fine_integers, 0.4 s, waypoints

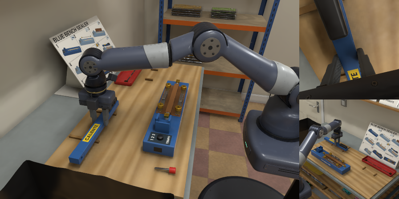R 694 195 912, 0 0 -100, -100 -1 0, 32. Base. Camera 381 759 1408, 20 -82 -54, -97 -25 2
69358,19487,91227,22264,-22106,-46,3161,0,0,0

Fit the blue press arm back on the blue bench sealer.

68973,19245,97440,22280,-22116,-37,2163,2,12,1
